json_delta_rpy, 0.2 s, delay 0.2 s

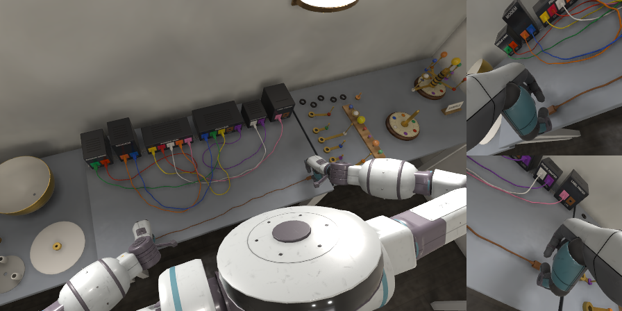R 427 -475 39, -7 -10 -99, 100 0 -7, 5, tips 24 40 133, 26 77 136, 9 54 93. L 374 319 40, -8 10 -99, -99 -13 7, 5, tips 24 -40 133, 26 -76 135, 9 -54 93. Base. Camera 52 148 1269, 42 -21 -88, -33 -94 7

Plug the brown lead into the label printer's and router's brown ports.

{"right": {"position": {"x": -0.7, "y": 4.2, "z": -4.1}}, "left": {"position": {"x": 0.9, "y": -4.0, "z": -5.1}}}
